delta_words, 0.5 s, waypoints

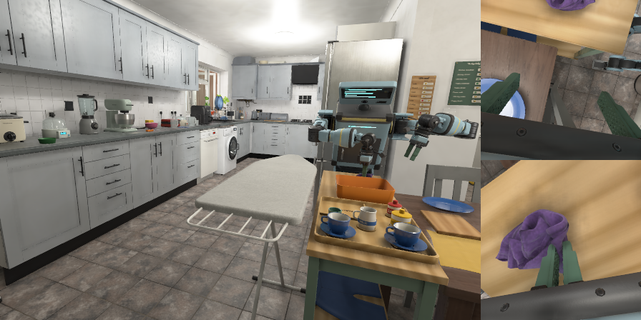R 721 363 1400, 3 100 4, -58 5 -82, 7. L 947 244 1376, -28 96 9, 35 1 94, 110. Base. Camera 1207, 1 20 98, 100 -3 0

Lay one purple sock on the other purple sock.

R right 22 up 122 away 45 tipnear 2 cw 12 tipleft 2 close 2 L right 0 B500500500
